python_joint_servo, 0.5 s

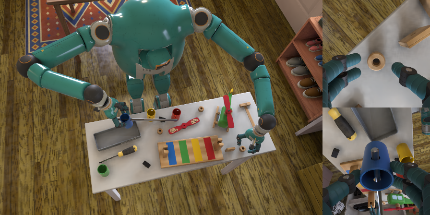R joints 66 86 -44 126 104 -69 -108, 394 -201 216, 11 41 -91, -96 27 0, 36, tips 0 -27 145, 12 26 146, -12 26 146. L joints 68 59 -54 60 -96 73 -122, 603 379 45, 15 -13 -98, -70 -72 -1, 43, tips 0 31 145, 12 -29 146, -12 -30 146. Torso joints 466. Base. Camera 853 -198 1238, -42 15 -90, 23 97 6
right.servo_j([1.155, 1.502, -0.775, 2.201, 1.816, -1.201, -1.892])
right.gripper.move(0.036)
right.move_thumb(0.000, -0.027, 0.145)
right.move_index(0.012, 0.026, 0.146)
right.move_middle(-0.012, 0.026, 0.146)
left.servo_j([1.180, 1.026, -0.941, 1.053, -1.667, 1.272, -2.127])
left.gripper.move(0.043)
left.move_thumb(0.000, 0.031, 0.145)
left.move_index(0.012, -0.029, 0.146)
left.move_middle(-0.012, -0.030, 0.146)
torso.move(0.466)
base.move(0.000, 0.000, 0.000)

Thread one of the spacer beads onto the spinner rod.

right.servo_j([1.154, 1.503, -0.774, 2.201, 1.818, -1.199, -1.894])
right.gripper.move(0.021)
right.move_thumb(0.000, 0.006, 0.132)
right.move_index(0.012, -0.001, 0.135)
right.move_middle(-0.012, -0.001, 0.135)
left.servo_j([1.159, 0.991, -0.953, 1.017, -1.680, 1.232, -2.140])
left.gripper.move(0.031)
left.move_thumb(0.000, 0.024, 0.145)
left.move_index(0.012, -0.023, 0.146)
left.move_middle(-0.012, -0.023, 0.146)
